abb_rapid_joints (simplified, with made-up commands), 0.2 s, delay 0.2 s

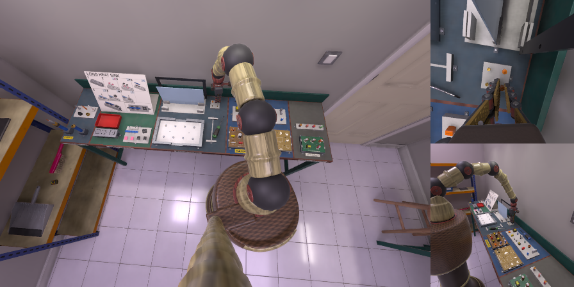R joints 4 64 13 67 0 35 -86, 742 -42 29, 1 0 -100, 99 -14 1, 10. Torso joints 419. Base. Camera 38 176 1050, 34 -10 -93, -27 -96 0
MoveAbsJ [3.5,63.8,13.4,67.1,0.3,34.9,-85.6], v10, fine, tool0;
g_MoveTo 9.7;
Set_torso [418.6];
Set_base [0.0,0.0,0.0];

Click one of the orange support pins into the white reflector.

MoveAbsJ [2.0,51.8,18.7,80.8,0.3,28.0,-84.1], v300, fine, tool0;
g_MoveTo 0.1;
